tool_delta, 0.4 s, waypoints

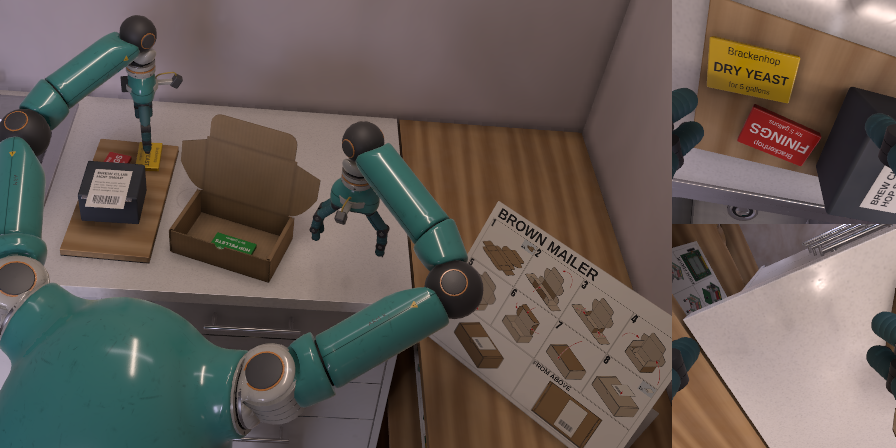R 135 1174 1181, 0 100 -1, -94 0 33, 107, tips 0 -63 146, 12 61 146, -12 61 147. L -299 1207 1511, 1 100 -1, 21 -1 -98, 103, tips 0 61 145, 12 -60 146, -12 -60 147. Base. Camera 2246, 6 69 72, 100 -9 0

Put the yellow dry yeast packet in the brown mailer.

R500500500500500500501t500500500i500500500m500500500 L504472543501499519500i500500500m500499500 B500500500
